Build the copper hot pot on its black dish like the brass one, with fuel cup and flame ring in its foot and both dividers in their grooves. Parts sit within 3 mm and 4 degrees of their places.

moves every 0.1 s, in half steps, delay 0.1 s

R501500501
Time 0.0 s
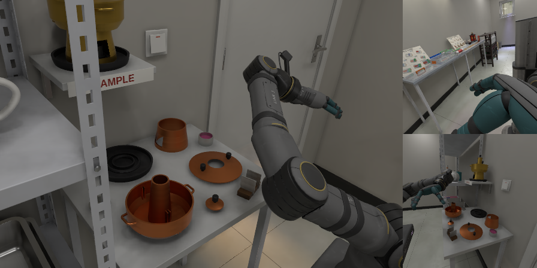C530 R584586443553556564576502435081t513490603i518589604m503590605e545588356

B505499500
B516495500
B532491500
B545488500
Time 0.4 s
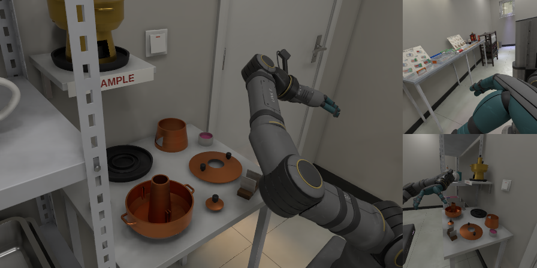C530 R581586448553556564576503435081t513490603i518589604m503590605e542588362

B552486500
B552485500
B547487500
B536490500
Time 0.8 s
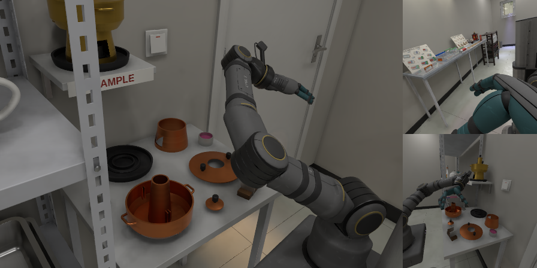C530 R569586468553556563576502435081t513490603i518589604m503590605e531588380

B521494500
hold
hold
R501498499
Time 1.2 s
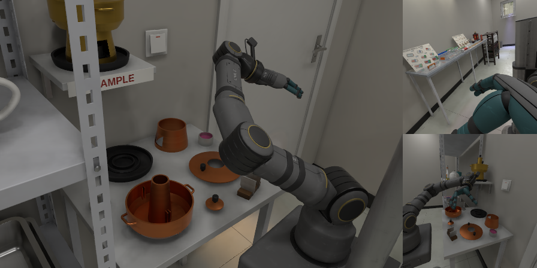C530 R567586472553556564576502435081t513490603i518589604m503590605e528588385

hold
hold
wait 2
R501494501500498500500
R501484501504494501500
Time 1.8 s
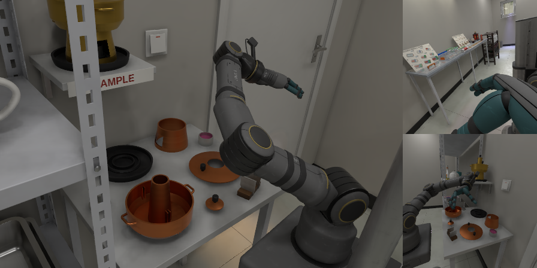C530 R567586472553556564576502435081t513490603i518589604m503590605e528588385

R501466501509486502500
R501444501513478504500e522470466
R504424501519470503500e534458456
R511408502523464504500e547448448
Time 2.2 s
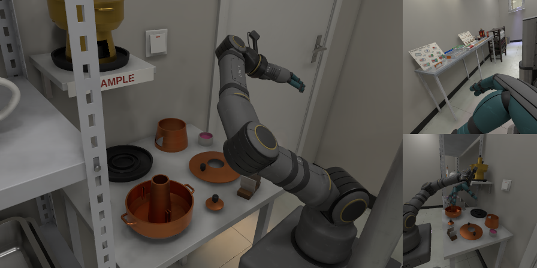C530 R566578473544552573583508444081t513490603i518589604m503590605e532583380

R522398506526460507500e559444443
R530390511527454508500e572436444
R544392520527452508500e588432447
R554400532526448507500e602432455
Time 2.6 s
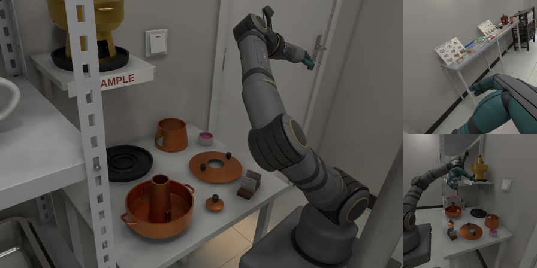C530 R570559474521541589593519469081t513490603i518589604m503590605e543573371

R564416549524448506500e614432468
R567440569522446506500e622434486
R563470592517446502500e627438509
R550506615511446499500e624444533
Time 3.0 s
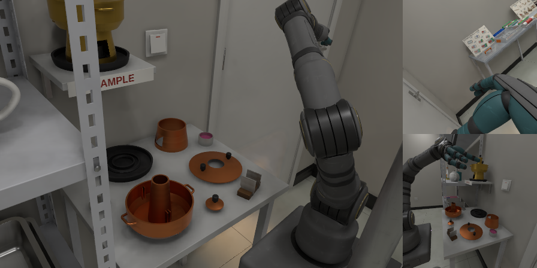C530 R580547484490530595597524502081t513490603i518589604m503590605e564561368

R527544632505444494500e615452558
R496580642502442489500e600462577
R464614642499440483500e580472593
R429644633495436479500e557482605
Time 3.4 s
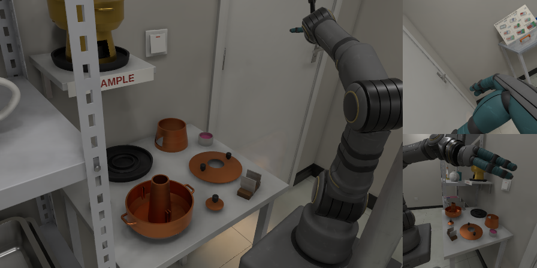C530 R581557507461530587592519534081t513490603i518589604m503590605e582554380

R398666613493434475500e530490610
R376680587491432471500e507500609
R360686557491430468500e486508603
R356686526490430467500e468514595
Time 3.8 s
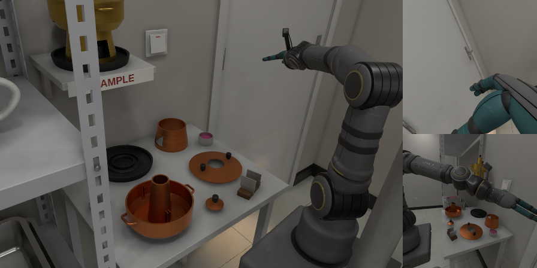C530 R561587523437542565574508567081t513490603i518589604m503590605e585553399

R358680499493432466500e453518582
R366670476491434468500e444522568
R382654461493438469500e439524553
R400632450493444472500e440524540
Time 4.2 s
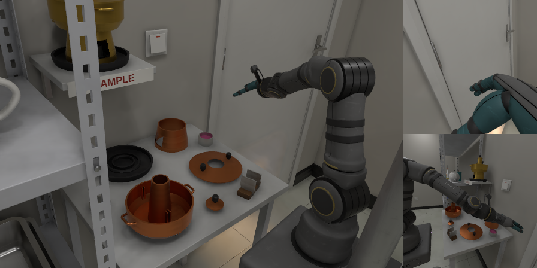C530 R538617520427558535543500590081t513490603i518589604m503590605e576557411

R418612448493450478500e445522528
R436590451493458481500e451520518
R454570459495468485500e460518512
R470548468497476489500e471512506
